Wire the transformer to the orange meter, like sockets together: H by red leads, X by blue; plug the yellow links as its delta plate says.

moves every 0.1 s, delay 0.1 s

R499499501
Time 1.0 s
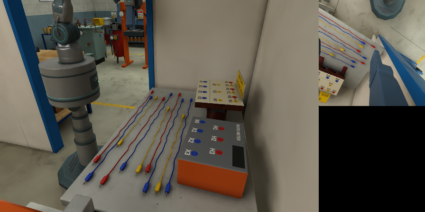C528 R461533544501600500502500600090e373441569

B501497500
B505489500
B511477500
B517466500
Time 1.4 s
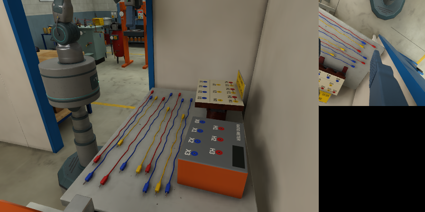C528 R462533542501600500502500600090e374441567

B521456500
B524449499
B527443499
B529440499
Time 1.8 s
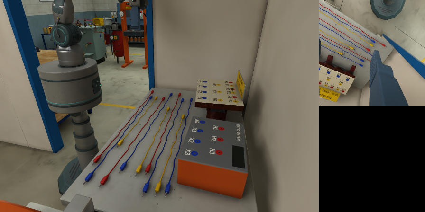C528 R470533526500600500502500600090e382441550

B529438500
B528440500
B527444500
B524450499
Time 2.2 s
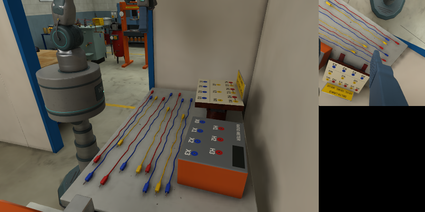C528 R481533500500600500502500600090e393441525

B520458499
B515468500
B510479500
B505490500
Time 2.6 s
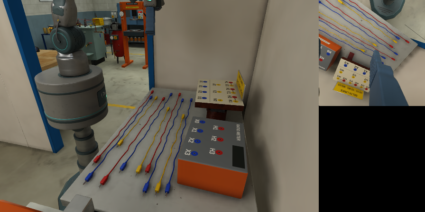C528 R490533481500600500502500600090e401441507

hold
hold
R499499500
hold
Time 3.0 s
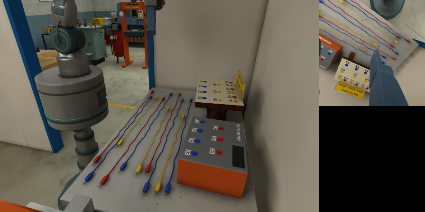C528 R490533480501600500502500600090e403441504

hold
hold
hold
R499501494500501500460
R500504486500503499460
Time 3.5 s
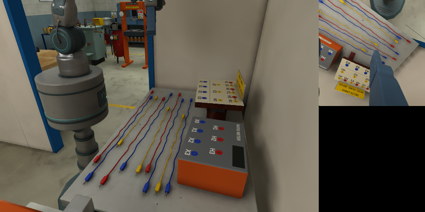C528 R491533479501600500502500600090e403441504

R501512475499507498460
R500520467498510498500
R501529459498514497460
R501534454497517496472
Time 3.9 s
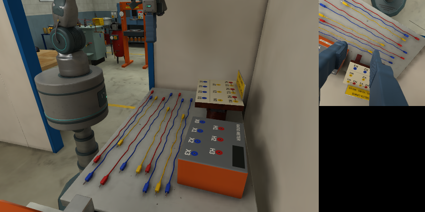C528 R491539468503600499513501599044e406442502

R501536451497520496500
R500536451497522496500
R500536452497523495500
R499537453496523494500
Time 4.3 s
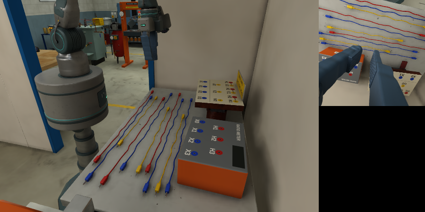C528 R492555448507600495541502591022e414445494

R498536453496523494500
R498536454496524494500
R499535454497524493500
R499535454497524493500
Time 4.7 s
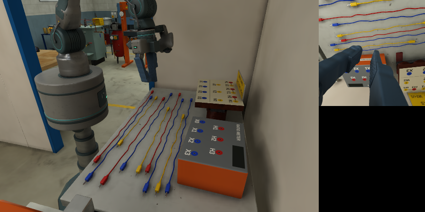C528 R492570428512599488569501572022e421450483

R499535453497525493500
R500535453497525492500
R502535453498524492500
R504535452498523492500
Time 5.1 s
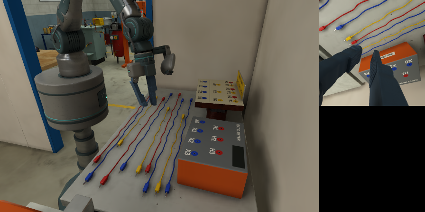C528 R491586408516597481589494544022e428458470

R507534452498522492500
R509534452498522492500
R512533452498521492500
R516533452498520492500
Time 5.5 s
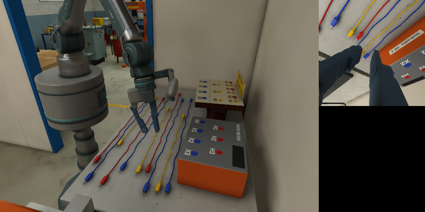C528 R494600388519595474598485514022e435471456

R519533453498519492500
R520533455498518492500
R518531461498514493500
R516527469499511495500
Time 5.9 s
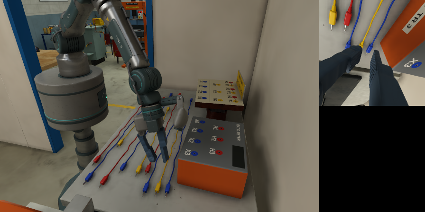C528 R501613370521593469597476492022e441489444

R512520479499508496500
R508514488499505497500
R504509495
R501505498499501499500
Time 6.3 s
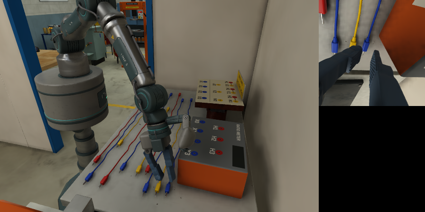C528 R506623360522591466593470480022e445502438

R500502500
hold
hold
hold
hold
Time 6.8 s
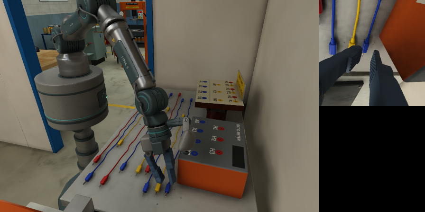C528 R506625359522591465593470479022e445504437

hold
R499496501
R499496502
hold
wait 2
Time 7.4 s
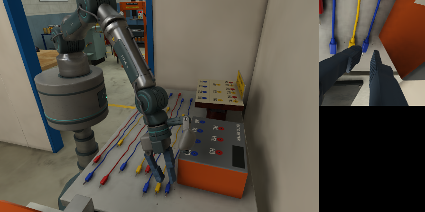C528 R506624360522591465593470479022e445503438

R498501500499505499506
R497503500499510497500
R498504500499513497500
R498504500499513497500
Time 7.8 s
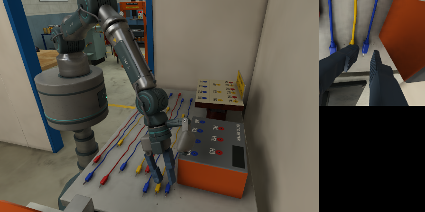C528 R506626359521590462590467471028e446504438

R498504500498513497500
R497504500498513497500
R498504500498512497500
R499505501499510498500
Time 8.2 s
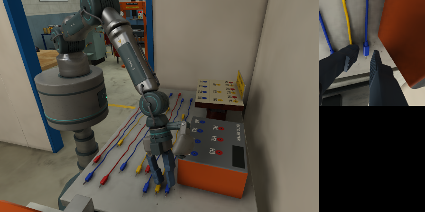C528 R505628359517589457582463456028e448505439

R499505501
R498506502500502499500
R498507501
R499508501
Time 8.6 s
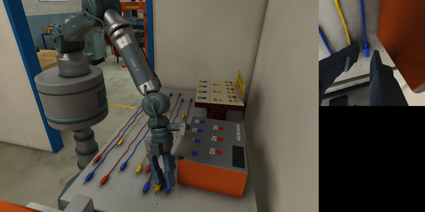C528 R505629359515588455578461451026e449506439

hold
hold
R499496500
R499486500
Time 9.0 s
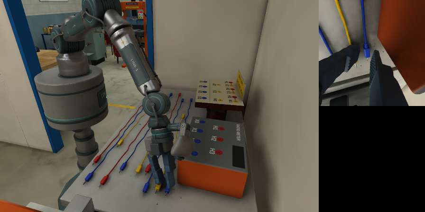C528 R505629359515588455578462450026e449507439

R499481500
R497481502
hold
R499495501
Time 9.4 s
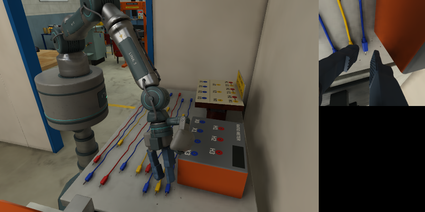C528 R505624359516588455578461451028e448502440

hold
hold
R499491502
R498483502
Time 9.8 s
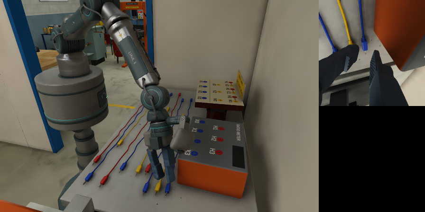C528 R505623359516588455578461451028e447502440

R495477502
R493478502
R496484501
R501492501
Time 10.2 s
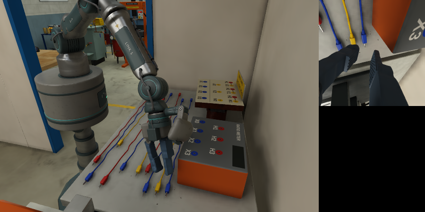C528 R504615359516588455578461451028e445496442

R503504500
R503513501
R501518501
R500516501
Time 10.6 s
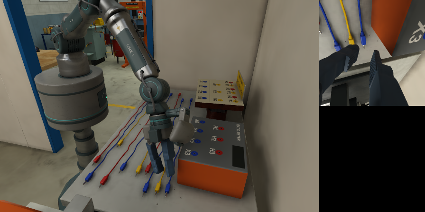C528 R505618359516588455578461451028e446497442

R499511501
R499507502
R499502501
hold
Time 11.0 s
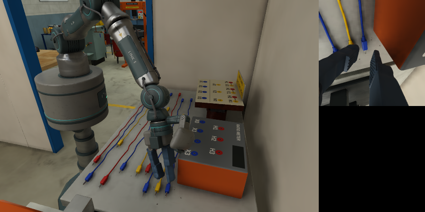C528 R505623359516588455578461451028e447501440

hold
hold
R499505501
R500512501
R500516501
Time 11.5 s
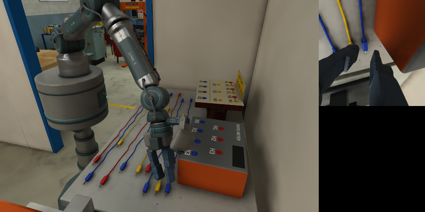C528 R505623359516588455578461451028e448502440

R500514501
R499510501
R498507501
R498508501
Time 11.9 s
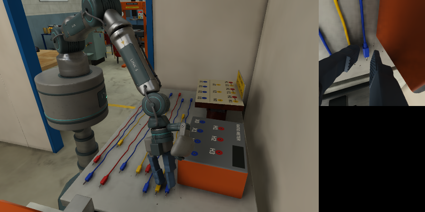C528 R506629359516588455578461451026e449506439

hold
hold
R498496501
R498486501
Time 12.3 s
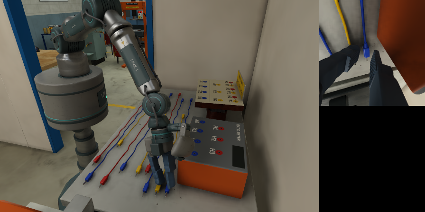C528 R505629359515588455578462451026e449507439

R498480500
R498481502
R498489502
hold
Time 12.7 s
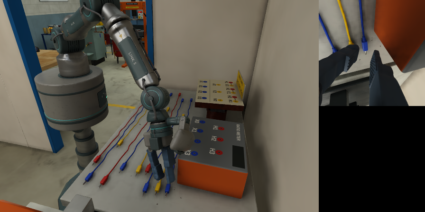C528 R505623359516588455578461451028e447502440

hold
hold
R499489501
R499481501
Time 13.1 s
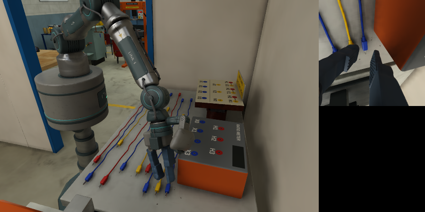C528 R505623359516588455578461451028e447502440

R498476501
R496480502
R498491501
R500505501
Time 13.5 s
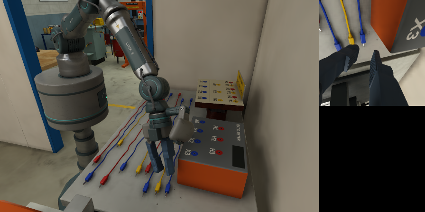C528 R505615359516588455578461451028e446496442

R501516501
R500518501
R499513502
R499508502
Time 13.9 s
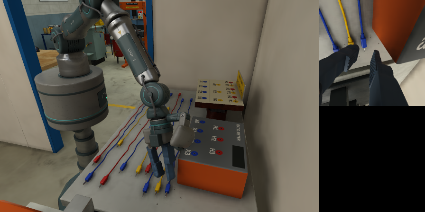C528 R505621359516588455578461450028e447500441

hold
hold
hold
hold
R499506501
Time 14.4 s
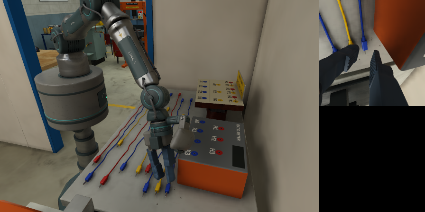C528 R505623359516588455578461451028e447502440

R500512501
R500517501
R500514501
R498511502
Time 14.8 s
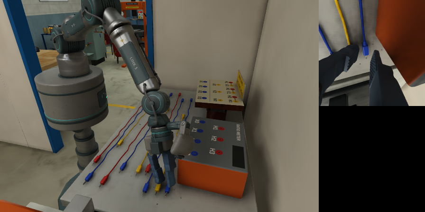C528 R506628359516588455578461451028e448505439

R498508502
hold
hold
hold
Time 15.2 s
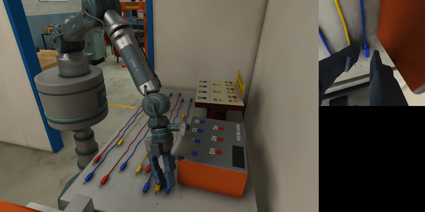C528 R506629359515588455578461451026e449507439

R498496501
R498486500
R498480500
R497481501
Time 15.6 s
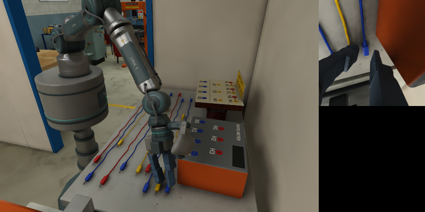C528 R506626359515588455578462450028e448505439

R498489502
hold
hold
hold
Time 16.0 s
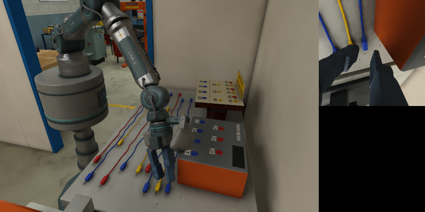C528 R505623359516588455578461451028e447502440

R500500501504494500494
R501502501507487501500
R502504499510483500500
R503506500511483500500
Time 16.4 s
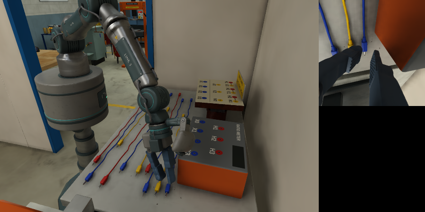C528 R506624359519591463583465457022e446503439

R504504501510484499500
R503503502508486499500
R502501501506489499500
R501500501504492499500
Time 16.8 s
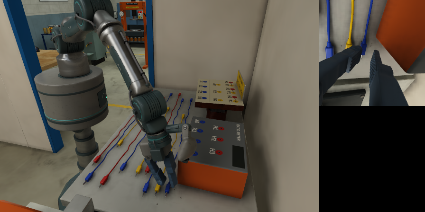C528 R507626359526594480591469472022e443509433

R500499501
R499498502501499500500
hold
hold
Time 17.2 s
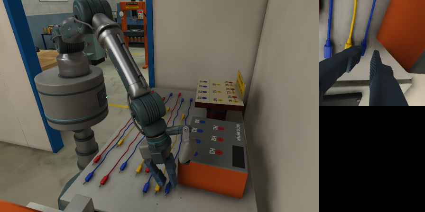C528 R508626359527595485592470475022e443511432

R499499501
hold
R498499501
R498499501
R498499500
hold
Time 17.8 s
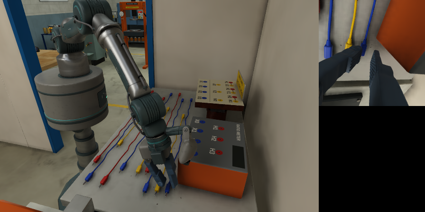C528 R508627359527595485592470475022e443511432

hold
hold
R499504502
R500508502
R500510501
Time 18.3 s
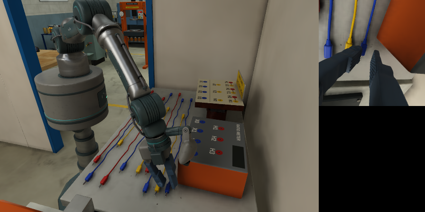C528 R508627358527595485592470475022e443512432

R500506500
R499503501
hold
R497500502
